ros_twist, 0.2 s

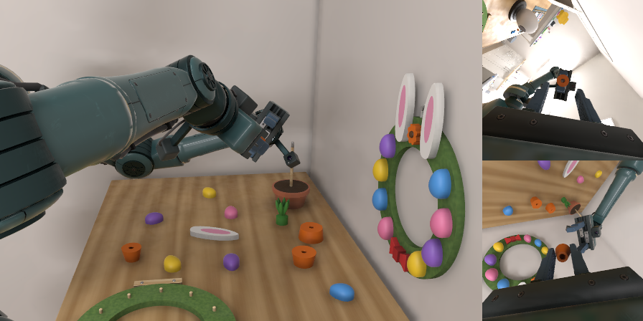R 500 -99 1105, 60 59 -54, -44 81 39, 28. L 530 -39 1091, -38 -91 16, 57 -9 82, 51. Base. Camera 290 -760 1317, 26 91 -33, 96 -28 0

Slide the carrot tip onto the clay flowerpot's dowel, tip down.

right_twist: {linear: {x: 0.000, y: 0.000, z: 0.000}, angular: {x: 0.00, y: 0.00, z: 0.00}}
right_gripper: {position: 0.026}
left_twist: {linear: {x: -0.021, y: -0.051, z: 0.012}, angular: {x: 0.00, y: 0.00, z: 0.00}}
left_gripper: {position: 0.051}
cmd_vel: {linear: {x: 0.000, y: 0.000}, angular: {z: 0.00}}
